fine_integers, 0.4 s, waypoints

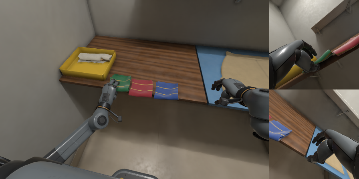R 514 -279 118, 25 0 -97, 97 0 25, 50, tips 17 13 124, 27 80 125, 6 80 125, -13 40 67. L 544 205 23, 85 0 -52, -52 -2 -85, 32, tips 17 -21 124, 26 -69 125, 6 -69 125, -13 -41 67. Base. Head 11 50. Camera 125 15 547, 62 13 -77, 20 -98 0
51418,-27903,11817,20872,20907,2662,5044,1664,1326,12378,2657,7999,12461,560,8040,12459,-1312,4045,6687,54351,20544,2308,-16239,15880,-9124,3196,1718,-2090,12389,2557,-6943,12466,560,-6928,12477,-1314,-4065,6664,0,0,0,1994,8805

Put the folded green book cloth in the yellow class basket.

51396,-27985,11859,20871,20906,2660,4969,1605,1266,12340,2640,7943,12440,560,7970,12486,-1329,4016,6600,54155,20505,2308,-16234,15875,-9130,1833,1720,-2872,12392,2531,-6219,12468,560,-6199,12480,-1330,-4015,6617,2,1,1,1995,8813
